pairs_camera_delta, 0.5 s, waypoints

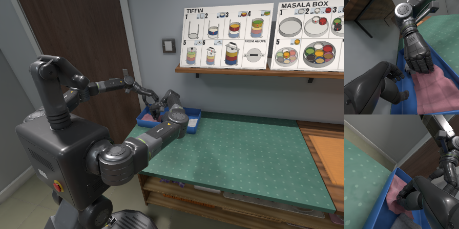R -111 24 1206, -4 75 66, -93 -27 26, 0, tips 14 41 125, 20 50 125, 4 48 126, -12 47 122, -28 49 109. L -138 -68 1264, 31 83 47, -95 21 25, 36, tips 15 -21 125, 21 -72 125, 4 -72 125, -12 -72 122, -27 -74 110. Base. Camera 1509, -7 -83 -55

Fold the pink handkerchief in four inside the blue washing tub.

R: position x=+9 y=+7 z=+3 rotation rx=+0.5 ry=-0.1 rz=+1.0 thumb thumb_x=+4 thumb_y=+22 thumb_z=-9 index index_x=+0 index_y=-11 index_z=-5 middle middle_x=+1 middle_y=-7 middle_z=-3 ring ring_x=+0 ring_y=+1 ring_z=+0 little little_x=+0 little_y=+0 little_z=+0 | L: position x=+0 y=+0 z=+0 grip=+1 thumb thumb_x=+1 thumb_y=+1 thumb_z=+0 index index_x=+0 index_y=+0 index_z=+0 middle middle_x=+0 middle_y=+0 middle_z=+0 ring ring_x=+0 ring_y=+0 ring_z=+0 little little_x=+0 little_y=+0 little_z=+0 | base forward=+0 left=+0 turn_left=+0.0
